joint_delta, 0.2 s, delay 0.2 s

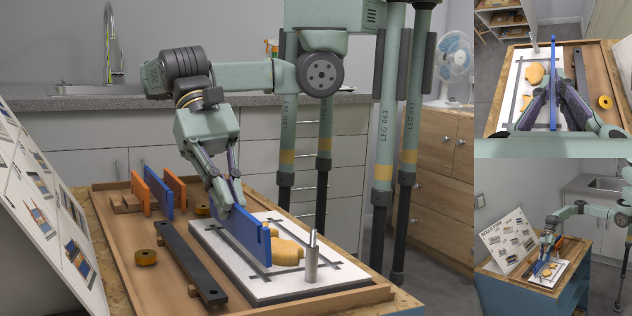R joints 54 86 -84 108 -84 50 -4, 791 155 892, 35 65 -68, 84 -54 -9, 8. Torso joints 619. Base. Camera 1311 523 1095, -80 -56 -22, -57 82 2

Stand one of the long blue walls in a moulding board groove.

R502489487502487490498492 B500500500
